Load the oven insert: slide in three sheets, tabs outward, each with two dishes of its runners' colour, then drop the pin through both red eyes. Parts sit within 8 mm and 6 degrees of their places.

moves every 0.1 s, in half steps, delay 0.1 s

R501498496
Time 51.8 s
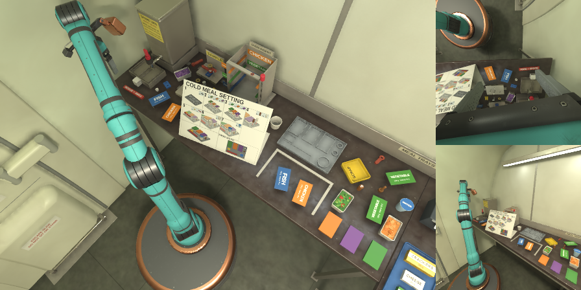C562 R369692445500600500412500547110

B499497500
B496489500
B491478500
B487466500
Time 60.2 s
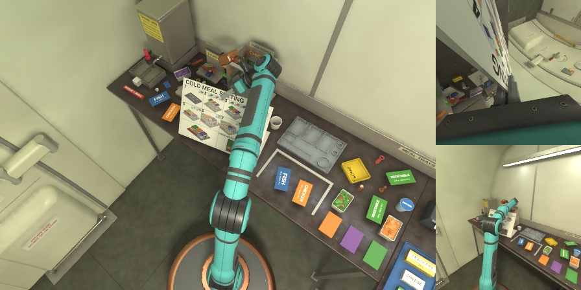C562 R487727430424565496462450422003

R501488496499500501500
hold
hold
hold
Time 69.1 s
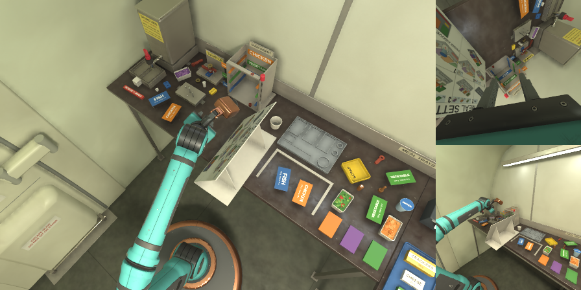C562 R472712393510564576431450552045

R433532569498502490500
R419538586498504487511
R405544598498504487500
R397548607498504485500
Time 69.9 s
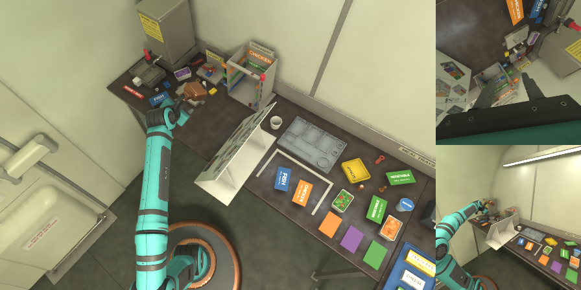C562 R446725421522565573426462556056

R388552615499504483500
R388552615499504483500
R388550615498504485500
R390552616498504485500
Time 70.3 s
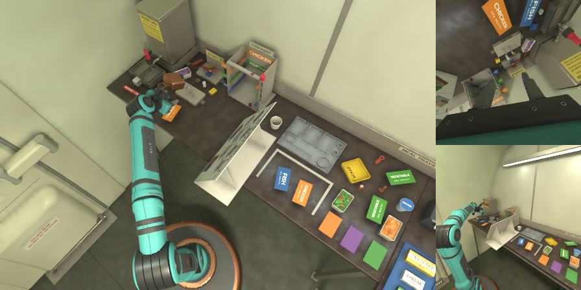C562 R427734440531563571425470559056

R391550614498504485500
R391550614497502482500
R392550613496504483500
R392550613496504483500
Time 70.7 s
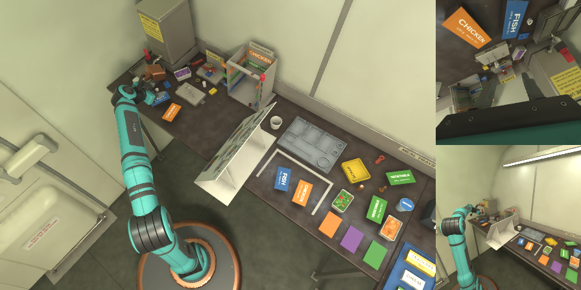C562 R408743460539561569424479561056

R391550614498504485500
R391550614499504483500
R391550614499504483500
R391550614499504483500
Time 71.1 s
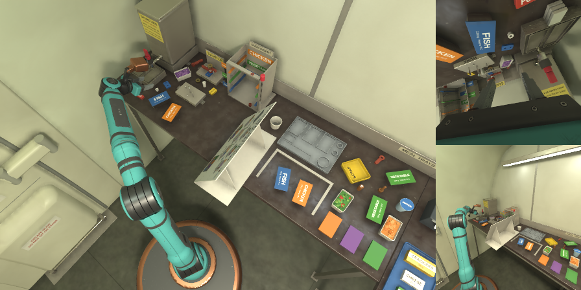C562 R390752480546559567424488564056

R396548608498504485500
R403544601498502485500
R423534581498502487500
R443524559499502492500
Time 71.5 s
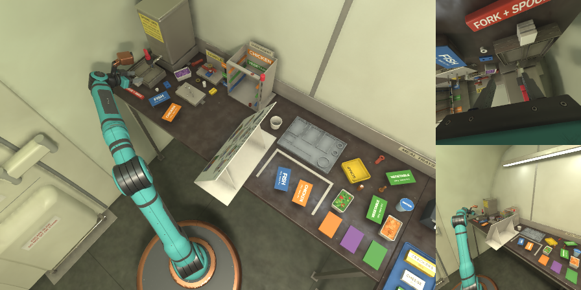C562 R372761499553555564425497566056

R465512533
R485502514501500499500
hold
hold
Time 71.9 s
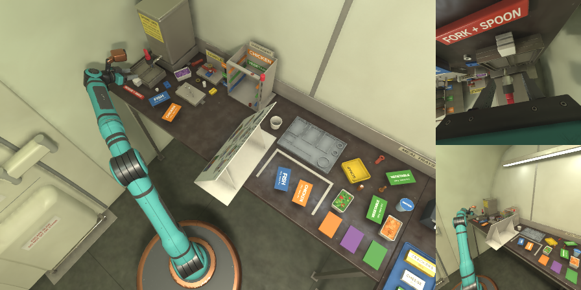C562 R364765507556553563425500566056

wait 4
R503494497
hold
hold
R503496497
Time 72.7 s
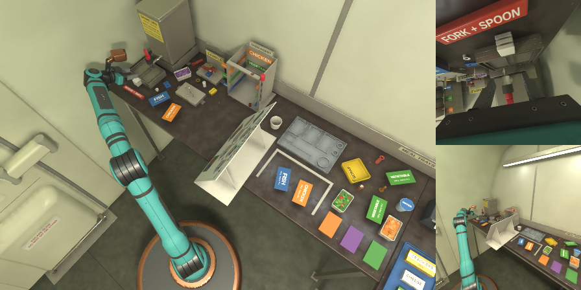C562 R364764507556553564425500566056

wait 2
R499514501
R496532507500498500500
R495550512
R498554511
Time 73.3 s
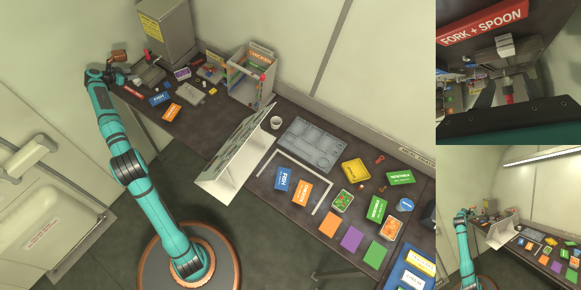C562 R364767508556553564425500566056

R501552508501498499500
R502548507
R502540504
R501530501500500500500
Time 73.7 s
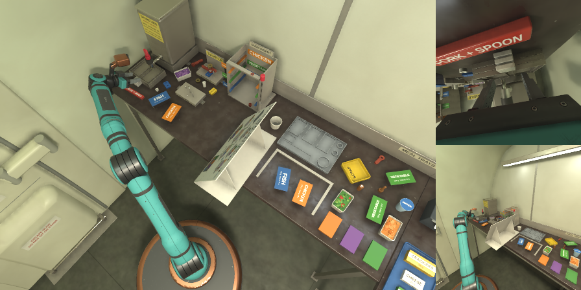C562 R364776510555553565424500565056

R501518499
R501506499
hold
R501496499500500500460
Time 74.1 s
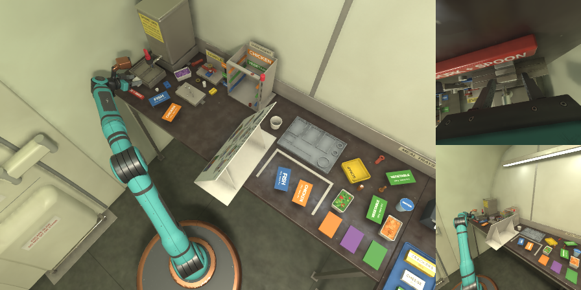C562 R364781510555553565424500565056

R501496499500500500460
R500496497500500500460
R500496497500500500490
R500496497500500500490
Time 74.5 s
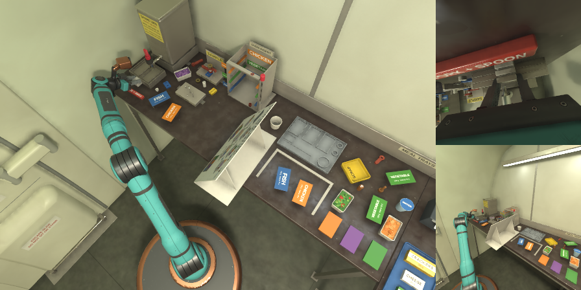C562 R364781510555553565424500565035

R501496496500500500490
hold
hold
R501496499
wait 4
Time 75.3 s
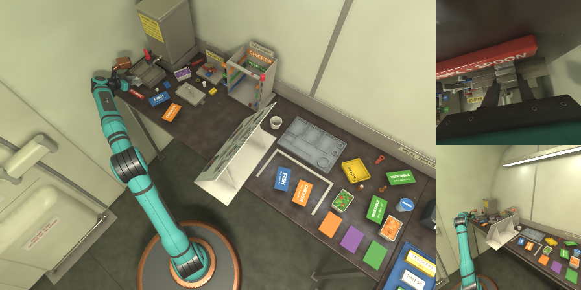C562 R364781510555553565424500565035

R491492486
R480490471
R462490453
R454490440
R448488435
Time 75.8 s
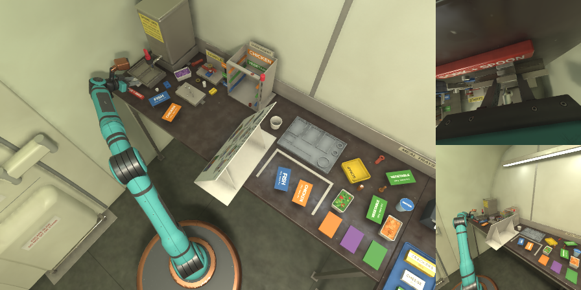C562 R361780507555553564424500565035

R451476438
R463454446
R480434450
R517428448
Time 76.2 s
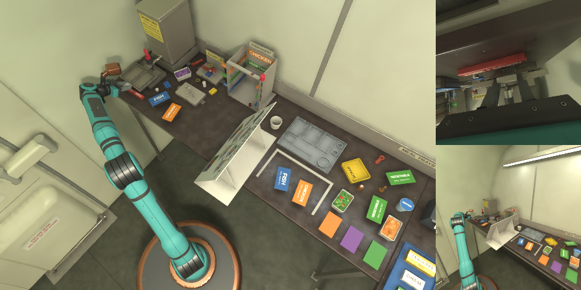C562 R353777497555553564424500565035

R549430439
R583432424
R602428414
R613426408
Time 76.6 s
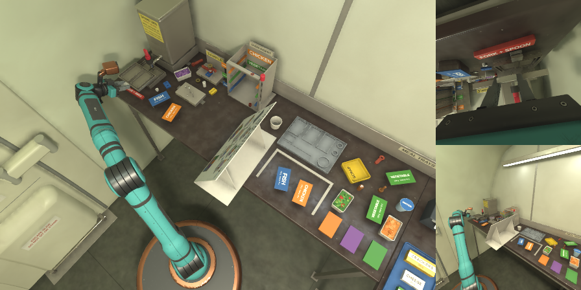C562 R359766488555553564424500565035

R618426406
R620430406
R623434406500500500500
R629442408
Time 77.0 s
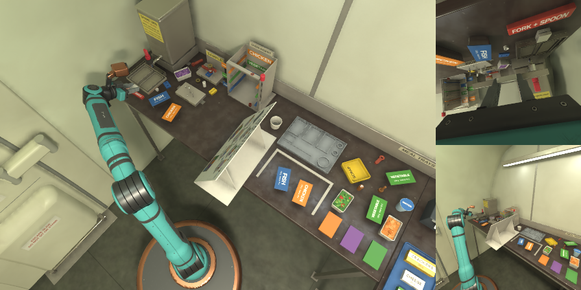C562 R378754473555553565424500565035

R633450410
R639462412501500499500
R641470413501498499500
R644480416
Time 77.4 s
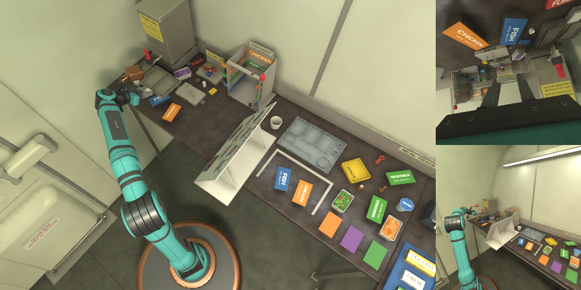C562 R400746458554553565423500564035

R645488420
R648500426
R650510433
R652524442
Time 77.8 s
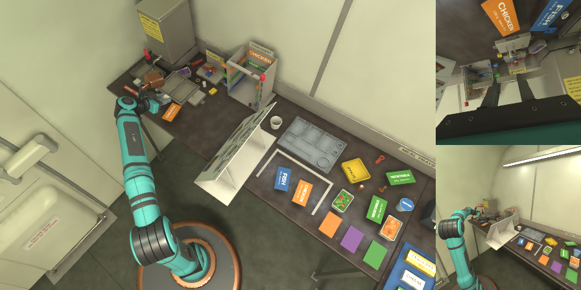C562 R424744445554553566423500564035

R653536451
R651550462
R651560471501500499500
R645568481
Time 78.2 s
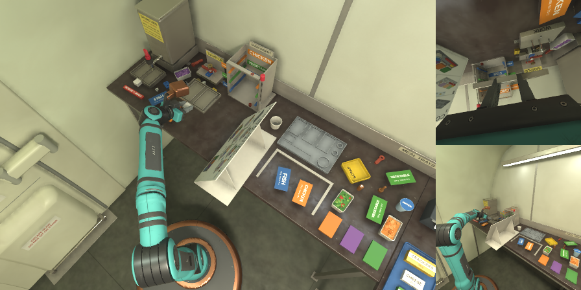C562 R453751436554553566423500563035

R635572489
R619566493
R599558497
R575542497500500500500
